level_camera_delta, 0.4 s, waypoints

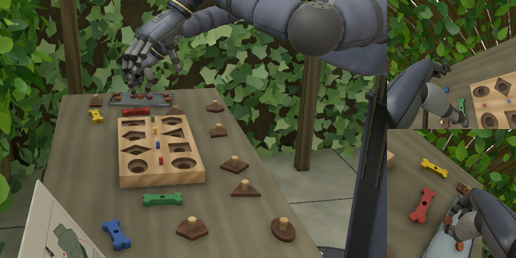R -169 547 1530, 0 100 0, -100 0 -9, 5, tips 15 32 124, 15 61 125, 7 44 69, -10 40 62, -21 40 56. L -87 322 1058, 0 100 0, 92 0 40, 96, tips 15 12 123, 21 -106 124, 4 -106 125, -13 -107 122, -28 -104 102. Base. Camera 594, 0 40 92, 100 -1 0

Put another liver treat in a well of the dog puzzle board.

R541480424499486500495t501512496i502488496m500500497r500501497l500500497 L500500500500500500500 B500500500
